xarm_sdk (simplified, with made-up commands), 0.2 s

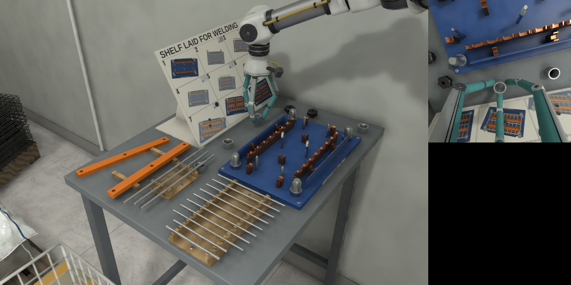R 298 -825 42, 0 0 -100, 100 8 0, 26, tips 0 -19 202, 17 11 202, -17 10 202. Base. Camera 468 234 640, -3 -84 -55, -100 5 -3
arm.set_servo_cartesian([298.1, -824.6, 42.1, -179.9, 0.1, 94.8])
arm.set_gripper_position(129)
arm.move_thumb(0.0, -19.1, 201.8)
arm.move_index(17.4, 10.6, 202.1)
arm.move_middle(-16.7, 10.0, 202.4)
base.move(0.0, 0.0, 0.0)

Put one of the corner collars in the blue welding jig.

arm.set_servo_cartesian([274.8, -825.7, 70.8, -179.9, 0.0, 107.9])
arm.set_gripper_position(57)
arm.move_thumb(0.0, -13.7, 200.5)
arm.move_index(13.2, 7.4, 200.8)
arm.move_middle(-10.9, 6.0, 200.8)
